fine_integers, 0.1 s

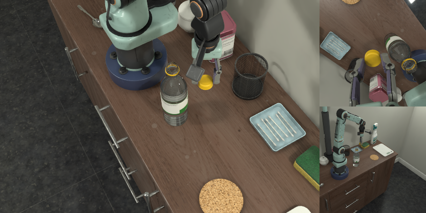R 277 46 1038, 1 0 -100, -51 -86 0, 30. Camera 691 -229 1714, -50 20 -84, 47 88 -7
27704,4643,103810,-30277,8324,-108,3007

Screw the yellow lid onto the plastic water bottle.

23086,2470,106210,-31149,4307,4,0
